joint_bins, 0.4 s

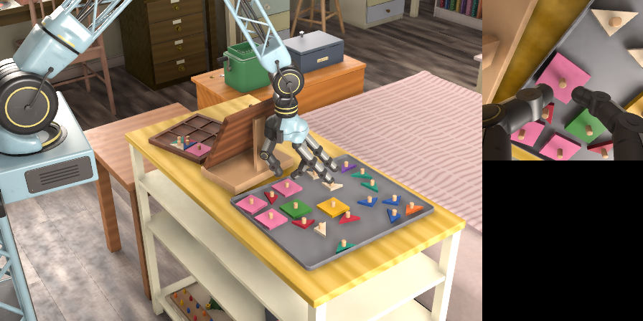R joints -4 47 -10 108 17 27 27, 681 -45 63, 1 0 -100, 70 -71 1, 21, tips 0 -23 176, 30 126 156, 0 21 178, -30 126 156. Torso joints 574. Base. Camera -34 -1352 983, 35 79 -51, 90 -43 -4

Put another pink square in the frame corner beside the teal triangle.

130 134 130 127 130 123 128 36 128 128 128 128 128 128 128 128 128 128 128 128 128 128 128 128
